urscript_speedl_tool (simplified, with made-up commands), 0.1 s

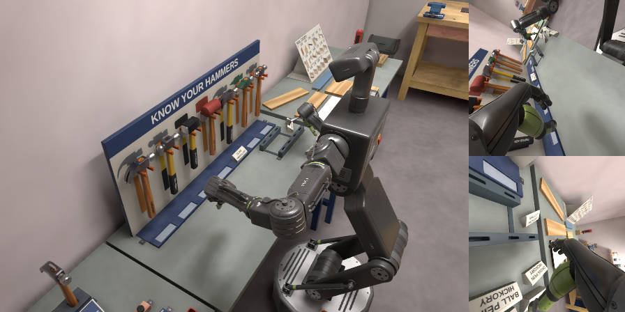R 390 1079 1591, 48 87 8, -13 -1 99, 96, tips 15 -19 119, 21 112 120, 3 113 121, -13 113 118, -28 110 98. L -64 986 954, -29 94 18, -53 0 -85, 29, tips 15 -25 124, 24 -69 125, 6 -69 125, -9 -40 66, -21 -39 59. Base. Camera 1186, -1 62 78, 100 2 0

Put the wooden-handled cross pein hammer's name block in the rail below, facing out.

right: speedl(in_tool([-0.134, 0.090, 0.081, 0.51, 0.23, 0.94]), a=5)
right: rq_move(0)
right: set_thumb([0.000, 0.000, 0.000])
right: set_index([0.000, 0.000, 0.000])
right: set_middle([0.000, 0.000, 0.000])
right: set_ring([0.000, 0.000, 0.000])
right: set_little([0.000, 0.000, 0.000])
left: speedl(in_tool([0.000, 0.000, 0.000, 0.00, 0.00, 0.00]), a=5)
left: rq_move(177)
left: set_thumb([0.000, 0.000, 0.000])
left: set_index([0.000, 0.000, 0.000])
left: set_middle([0.000, 0.000, 0.000])
left: set_ring([0.000, 0.000, 0.000])
left: set_little([0.000, 0.000, 0.000])
set_base([0.000, 0.000, 0.00])
